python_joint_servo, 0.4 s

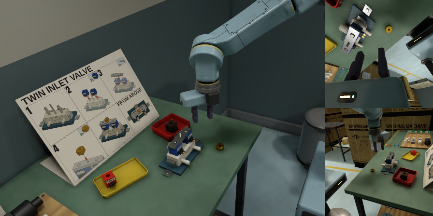R joints -8 19 24 104 -27 69 -125, 465 205 143, 0 0 -100, -63 -78 0, 36. Torso joints 446. Base. Camera 160 803 603, 53 -66 -53, -82 -57 -11
arm.servo_j([-0.143, 0.326, 0.413, 1.823, -0.479, 1.201, -2.174])
arm.gripper.move(0.036)
torso.move(0.446)
base.move(0.000, 0.000, 0.000)

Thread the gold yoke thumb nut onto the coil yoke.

arm.servo_j([-0.001, 0.303, 0.501, 2.038, -0.453, 0.983, -2.634])
